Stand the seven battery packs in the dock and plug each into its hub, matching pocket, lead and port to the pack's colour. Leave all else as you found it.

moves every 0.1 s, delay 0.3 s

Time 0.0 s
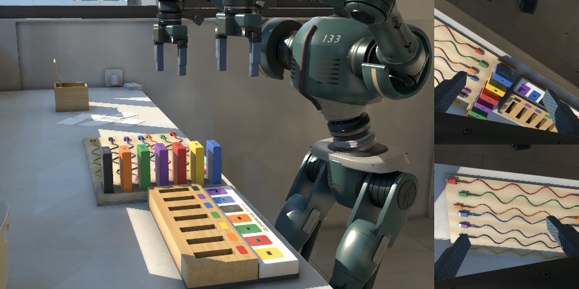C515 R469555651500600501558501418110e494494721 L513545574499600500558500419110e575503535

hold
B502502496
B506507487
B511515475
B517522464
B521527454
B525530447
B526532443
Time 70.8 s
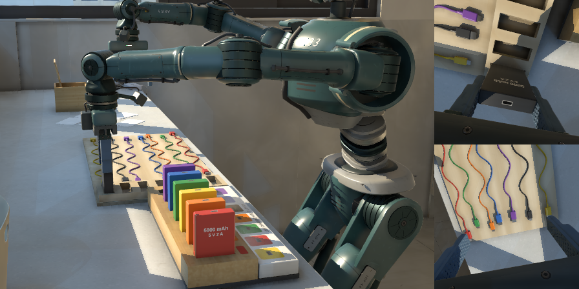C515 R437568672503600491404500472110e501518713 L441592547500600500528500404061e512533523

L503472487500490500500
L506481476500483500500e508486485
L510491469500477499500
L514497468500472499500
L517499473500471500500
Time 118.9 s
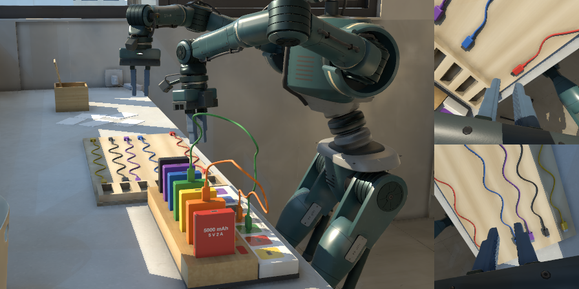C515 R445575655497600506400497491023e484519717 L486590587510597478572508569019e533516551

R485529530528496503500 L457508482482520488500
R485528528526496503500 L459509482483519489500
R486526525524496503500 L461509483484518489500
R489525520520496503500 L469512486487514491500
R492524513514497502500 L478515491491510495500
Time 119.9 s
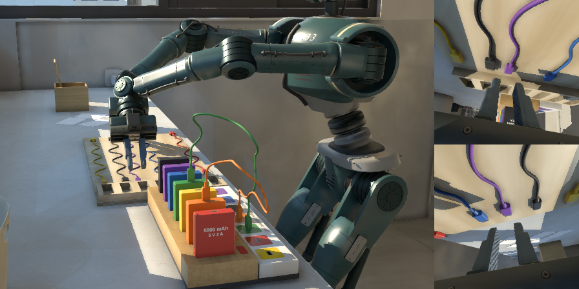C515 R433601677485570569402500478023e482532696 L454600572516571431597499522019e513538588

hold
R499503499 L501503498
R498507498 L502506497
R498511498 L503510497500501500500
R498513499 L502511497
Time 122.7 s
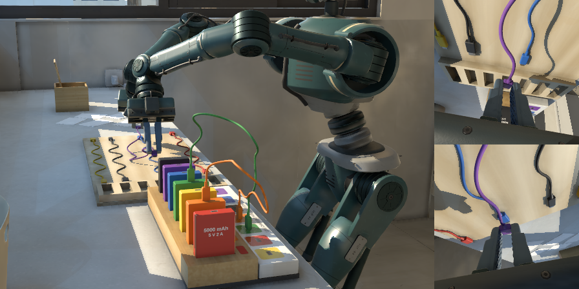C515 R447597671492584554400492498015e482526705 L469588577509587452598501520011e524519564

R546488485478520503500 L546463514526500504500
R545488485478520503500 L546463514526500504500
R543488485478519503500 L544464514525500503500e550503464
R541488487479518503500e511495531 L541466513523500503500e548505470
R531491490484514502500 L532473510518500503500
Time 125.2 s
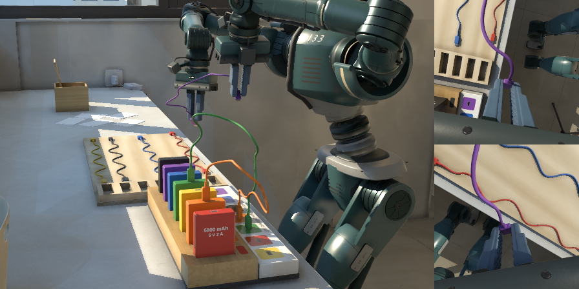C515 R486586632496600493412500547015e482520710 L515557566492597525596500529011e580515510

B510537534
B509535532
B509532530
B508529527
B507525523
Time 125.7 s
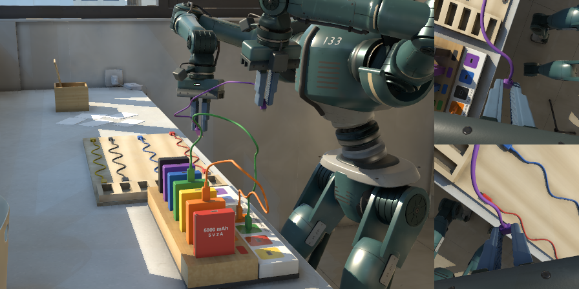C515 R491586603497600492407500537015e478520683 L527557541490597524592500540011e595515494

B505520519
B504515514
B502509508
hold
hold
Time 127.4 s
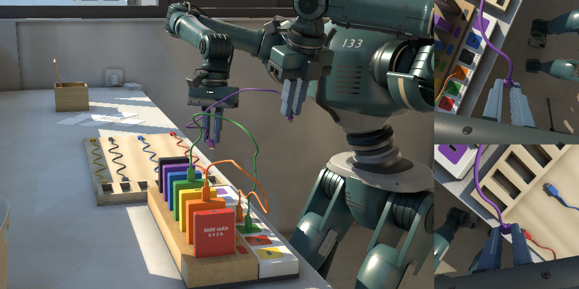C515 R499587575492599488407497536015e477518649 L533558519486595528589499547011e609518478

R515504465487526513500 L439509487517507507500e453520510
R515503466486526513500 L441509488516506507500e450523515
R515503466486526514500 L447512489515506507500e449522520
R514503468487525513500 L455515492513505506500
R511505470488523512500 L470520497508503504500
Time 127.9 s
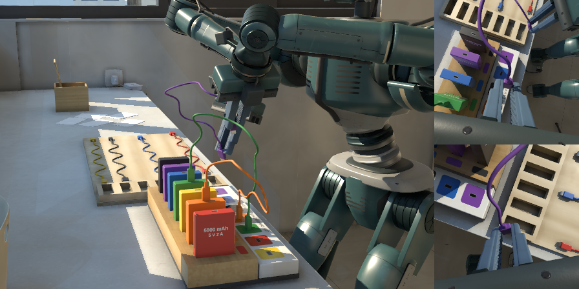C515 R506589557461589476433490573015e483515621 L503562512482581556594498534011e585528482

R507507473489520510500 L484524502504501502500
R497510480492514507500 L494520504
R489513488496507504500 L498514503
R486512493498502502500
R489509497 L500502501
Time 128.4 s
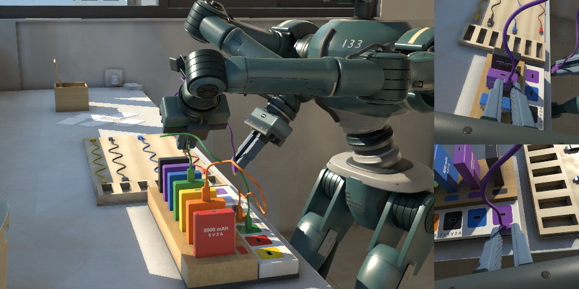C515 R512591541434572480469498595015e497520596 L486572509480569569596500528011e570537490

R495505499
R498502500
hold
hold
hold
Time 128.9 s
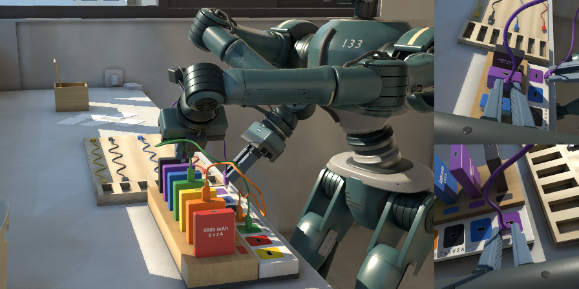C515 R507596538431570480473500596015e497522595 L486575510480569569596500528011e570538490

R496500500 L498501506500501500500
R492500500 L496502512
R489501499 L494505516
R490502499 L495506515
R493502500 L497505510
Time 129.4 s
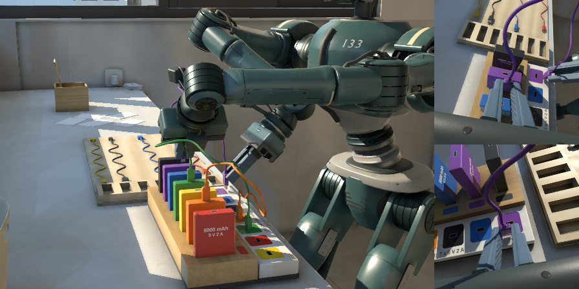C515 R506596538431570480473500596015e497522596 L486575510480569569596500528011e569538490

R497501500 L498503505
R499502500 L499503502
R500504500 L500504500
R500506500 L500506500
R501507500 L500507500
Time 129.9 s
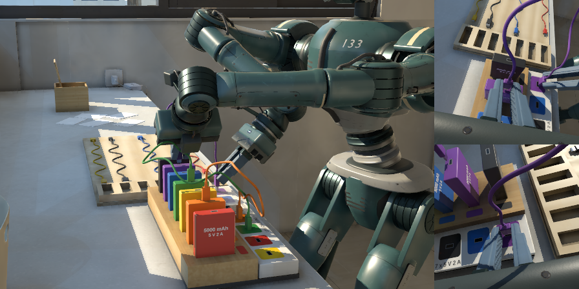C515 R502597538431570480473500596015e495523597 L483577517480569569596500527011e568539491

R500509500 L500508500
R500511500 L500510500
R499511500 L500511500
hold
hold
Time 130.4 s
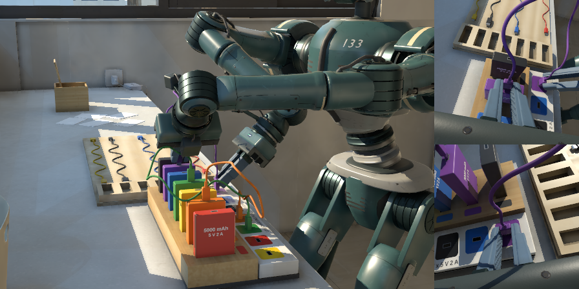C515 R502599538430569480473500596015e495525596 L483579517480569570596501527011e568540491

hold
L500514501
L500518501
L500519501
R499507500 L500515501
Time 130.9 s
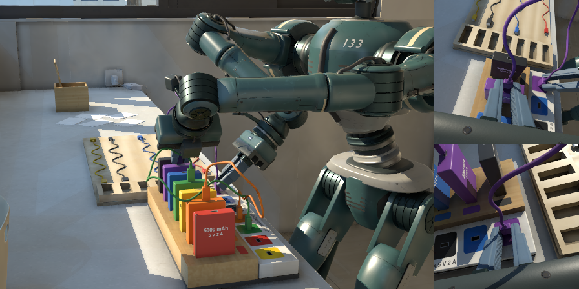C515 R502600538430569480473500596015e495525596 L484579517479568570596501528011e568541491

R499511500 L500509500
R499516500 L500502500
R499517500 L500501500
R499515500
R500508500
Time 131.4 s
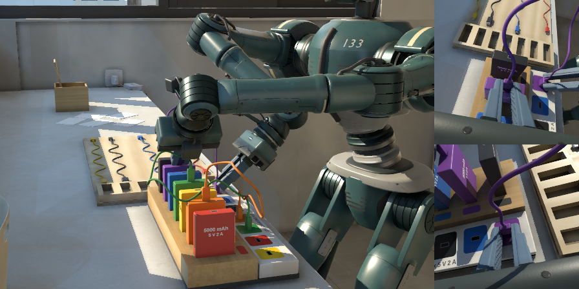C515 R502600538429568480473501596015e496526596 L484580517479569569596501528011e568541491

R500502500
R500500500
hold
hold
R501500500500500499515 L500501500501500500515
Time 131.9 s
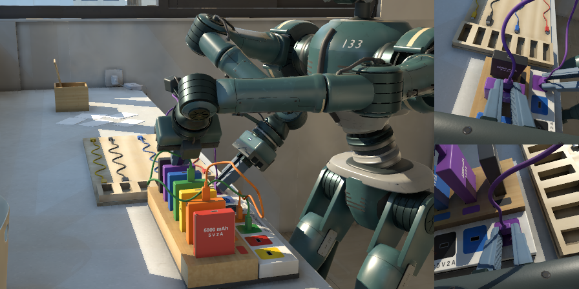C515 R502600538431569480473500596015e495525596 L484580517480569569596500527011e568541491

hold
hold
hold
hold
R500500500 L500500500
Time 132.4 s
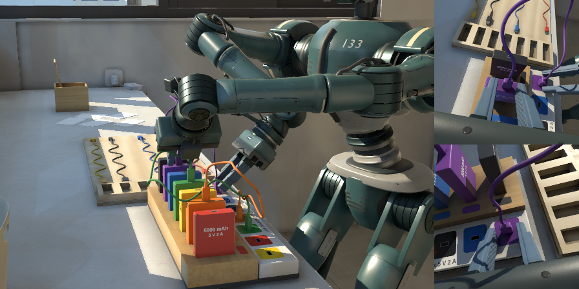C515 R502600538432570480473500596030e495525597 L484580517480569569596500527026e568541491

R501499501 L500498498
R506494502e504492498 L501492494
R512488503e505491497 L503485489
R518481506501499500500e503489500 L506475483499500500500
R520478511502497499500e501486504 L509468480
R514480517505491495500e493482516 L519467485496499499500
R504485523508485492500 L531472493492497497500
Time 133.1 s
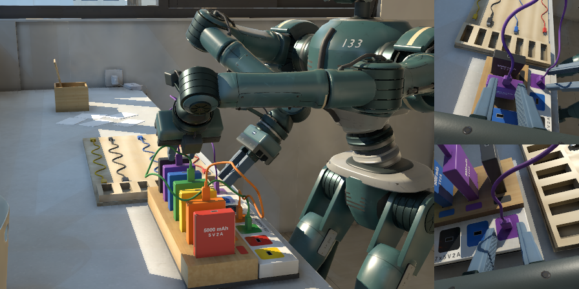C515 R505597539432570480473500596030e496523596 L485575513480569570596500527026e568539491

R494491526510481490500 L542481503488495495500
R489497528511479488500 L549489510486494494500
R486499529512477487500 L555493514484493494500e552476484
R485499531513476487500 L558494516483493493500e550475490
R485498534513475487500 L560493516483493493500
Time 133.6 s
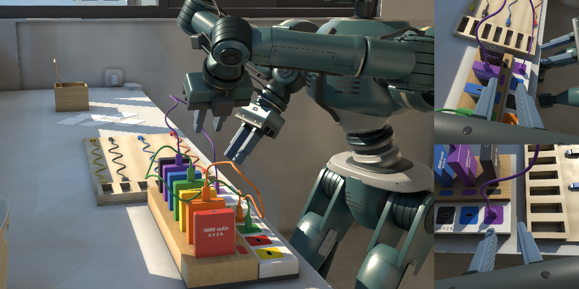C515 R508589551449583475447493584030e486515614 L503561510481581556594499534026e587527481

R485497535513474487500 L559493515483493493500
R485497534513474487500 L550494513486493494500
R485497533513475487500 L536496509490495495500
R487498528511479489500 L521498505494498496500
R490499520508485492500 L508500502
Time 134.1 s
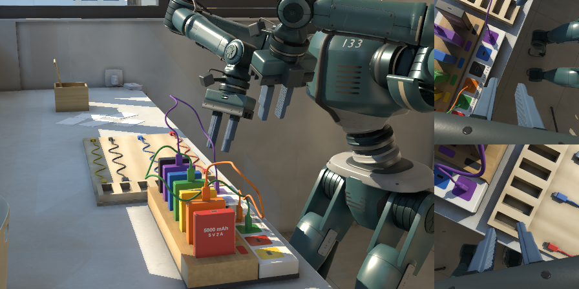C515 R501588567479596480416493554030e478516640 L530558518484594530589500546026e607518479

R494500512505491496500 L502500500
R498500505e501497502
R500500501501499500500 L500500500500500500500
hold
hold
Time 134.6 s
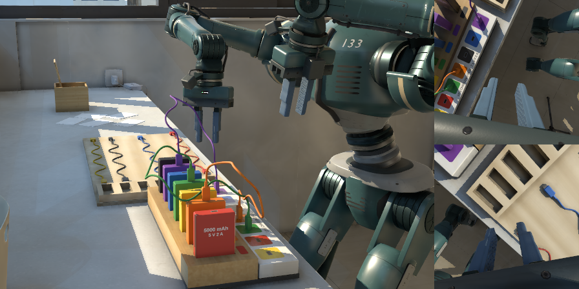C515 R495587578498600491404500528030e477519655 L538557520487597523587500548026e612515479

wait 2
B499496496
B497491489
B494484480
B492478473
B490473467
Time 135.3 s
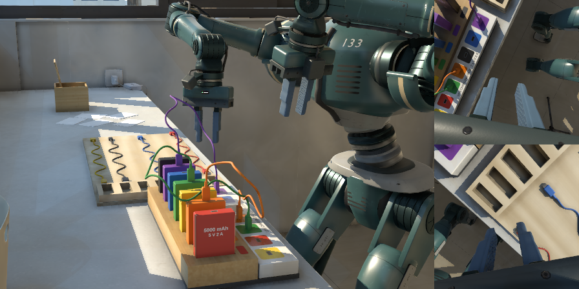C515 R495587580498600492404500528030e477519658 L537557521487597523588500548026e610515480

B489469462
B488466459
B487465458
B487466458
B488468459
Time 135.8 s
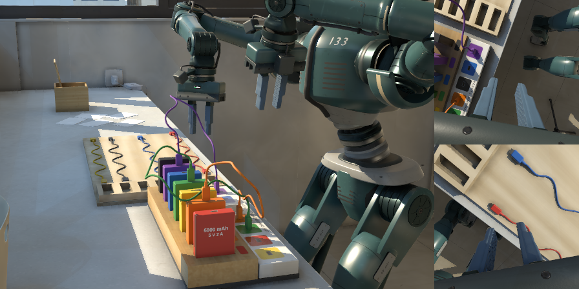C515 R490587602497600492407500538030e480519680 L526557540490597524592500539026e596515491

B489470462
B491474468
B493479474
B495485482
B497492490
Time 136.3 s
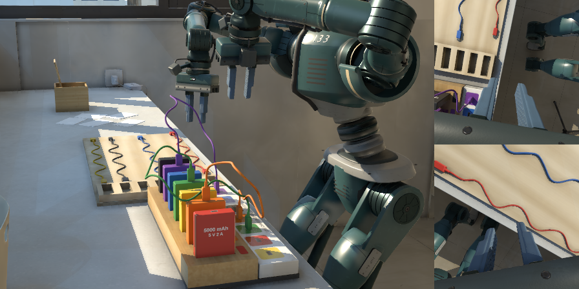C515 R487587636496600492414500551030e489519715 L512557570494597525597500525026e574515510

hold
hold
hold
hold
hold
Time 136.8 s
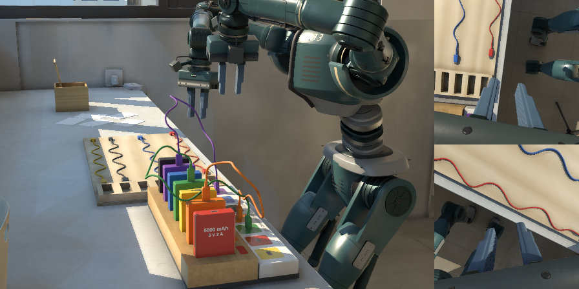C515 R487587650495600492417500556030e493519728 L509557581495597525598500519026e567515518

R495501503503497499493 L495506499496500499493
R489503508507494499500 L487514498490499498500
R481506515512489498500 L477525497483499496500
R473508520517485497500 L469533496477498495500
R468509523520482497500 L464538495472498494500
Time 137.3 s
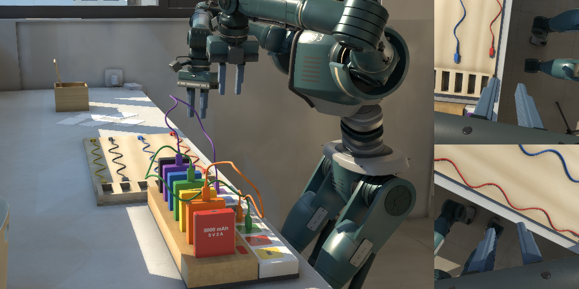C515 R486587650496600494416500555029e493519727 L508558581495597523598500519024e566515519

R466509525521480497500 L462539494470498494500
R465508526521480496500 L462539495470498494500e446502557
R464507525521480496500 L462538495470498494500
R464507524522480497500 L462538495471498494500
R464508524522480497500 L464537495472498494500
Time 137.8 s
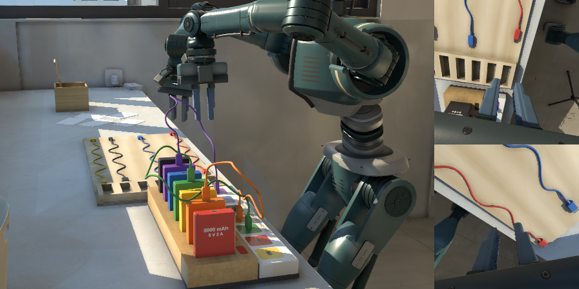C515 R472591660498597524404491528023e490520718 L492575578506598481597499522019e541512536

R464507523521481497500 L472534497477499495500
R466508522519482497500 L480529499484499497500
R474511517515485498500 L490521499492500499500
R482514511511489499500 L496514499
R491513505 L499507499
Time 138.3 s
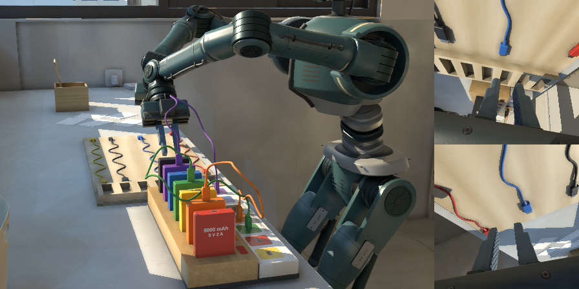C515 R451595674488579560401496486023e486523704 L472595575519574435596499527019e517528573

R497511501502498500500
hold
hold
R500500500
hold
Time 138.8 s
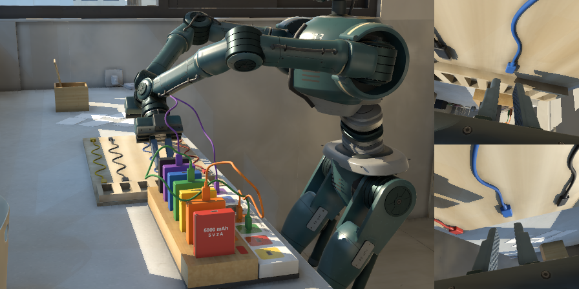C515 R444601678481570569404501473023e485527700 L471601575519571432596500527019e517531575

hold
R499503501 L501503501
R497507502 L501507501
R496512503500499500500 L500512501
R497514503 L500513501
R498512502 L501511501
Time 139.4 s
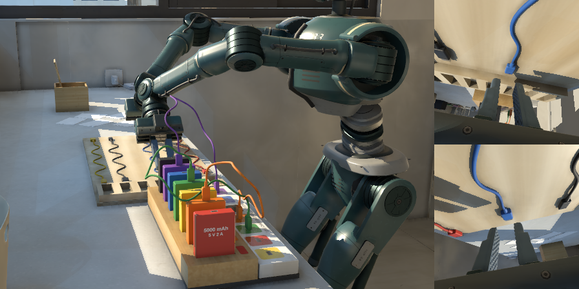C515 R444602679481571568404500473023e485527700 L471601575519571432596500527019e517531575

R499508500 L500507501
R500504500 L500504500
hold
hold
L500500500
